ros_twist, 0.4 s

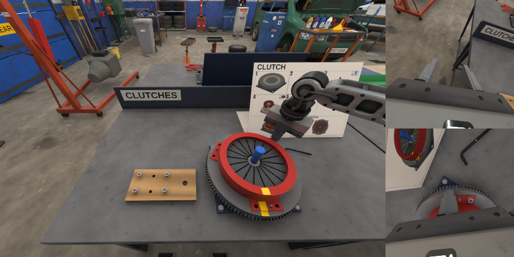R 437 -291 74, 1 0 -100, -72 -70 -1, 0. L 346 530 228, 76 6 -65, 8 -100 0, 60. Base. Head 0 44. Camera 124 -1 439, 72 0 -70, 0 -100 0

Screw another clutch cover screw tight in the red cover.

right_twist: {linear: {x: 0.052, y: 0.029, z: -0.002}, angular: {x: 0.00, y: 0.00, z: 0.00}}
right_gripper: {position: 0.000}
left_twist: {linear: {x: 0.000, y: 0.000, z: 0.000}, angular: {x: 0.00, y: 0.00, z: 0.00}}
left_gripper: {position: 0.060}
cmd_vel: {linear: {x: -0.002, y: 0.000}, angular: {z: -0.002}}
head: {pan: 0.00, tilt: 0.00}
